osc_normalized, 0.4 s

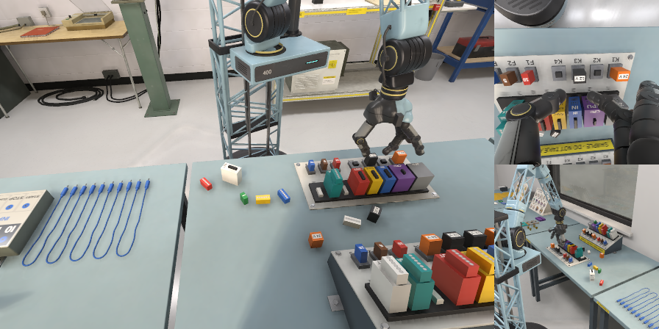R 604 90 94, 8 5 -100, 42 91 8, 37, tips 0 -31 175, 30 114 166, 0 30 178, -30 111 167. Camera 964 -509 585, -67 30 -68, 44 90 -3

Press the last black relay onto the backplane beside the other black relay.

[0.457, -0.403, 0.158, -0.123, -0.174, -0.484, 0.51, 0.000, 0.000, 0.000, 0.000, 0.015, -0.012, 0.000, 0.000, 0.000, 0.000, 0.055, -0.041]
